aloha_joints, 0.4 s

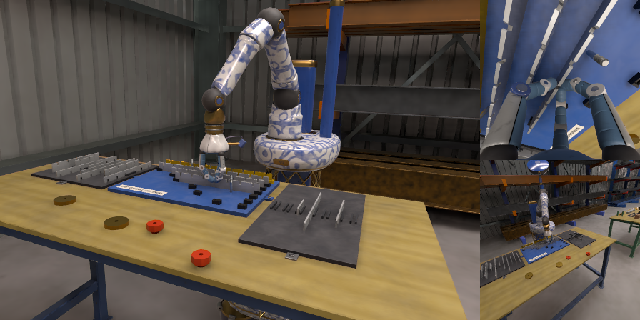R joints -2 38 -21 111 23 36 -34, 474 -113 895, -2 1 -100, 100 -1 -2, 6, tips 0 -14 146, 9 6 144, -6 6 145. Torso joints 589. Base. Camera 1396 363 1207, -90 -38 -23, -39 92 3
[-0.028, 0.667, -0.372, 1.940, 0.408, 0.629, -0.599, 0.04, 0.000, -0.014, 0.146, 0.009, 0.006, 0.144, -0.006, 0.006, 0.145, 0.589, 0.000, 0.000, 0.000]

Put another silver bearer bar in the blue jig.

[-0.038, 0.642, -0.385, 1.939, 0.393, 0.654, -0.587, 0.07, 0.000, -0.015, 0.147, 0.011, 0.006, 0.145, -0.011, 0.007, 0.146, 0.589, 0.000, 0.000, 0.000]
